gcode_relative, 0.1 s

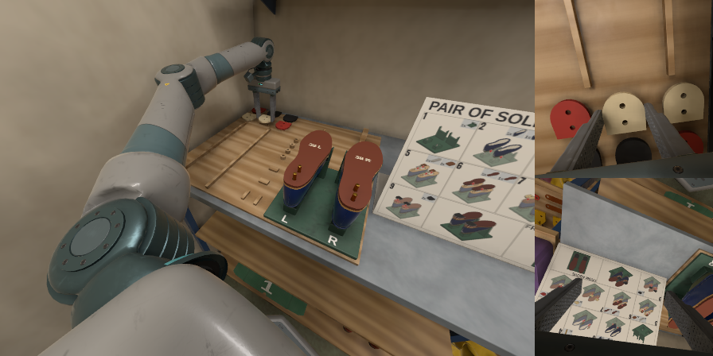R 414 -218 258, 48 26 -84, -47 88 0, 128. L 689 606 45, 8 2 -100, -24 97 0, 64. Base. Camera 115 57 413, 53 49 -69, 68 -73 0

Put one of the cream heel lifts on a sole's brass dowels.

T2 G91 G1 X-8.6 Y-14.8 Z12.9 A0.0 B0.0 C0.0 S58.7
